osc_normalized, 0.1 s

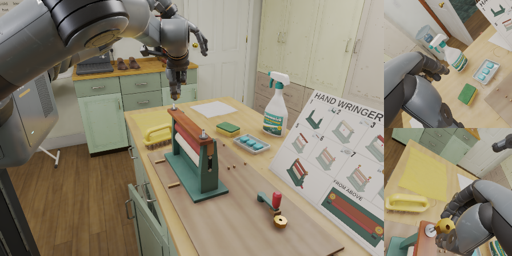R 497 129 257, 0 0 -100, 16 99 0, 22, tips 17 26 123, 25 65 124, 6 65 124, -14 43 56. L 569 253 367, 0 0 -100, -100 0 0, 96, tips 17 13 122, 29 -106 123, 6 -107 125, -18 -107 121. Base. Camera 409 -676 503, 16 89 -42, 98 -18 -2

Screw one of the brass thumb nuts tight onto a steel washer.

[-0.003, 0.006, -0.021, 0.007, 0.002, -0.007, 0.84, 0.000, 0.000, 0.000, 0.000, 0.000, 0.000, 0.000, 0.000, 0.000, 0.000, 0.000, 0.000, 0.000, 0.000, 0.000, 0.000, 0.000, 0.000, -1.00, 0.000, 0.000, 0.000, 0.000, 0.000, 0.000, 0.000, 0.000, 0.000, 0.000, 0.000, 0.000, 0.000, 0.000, 0.000]
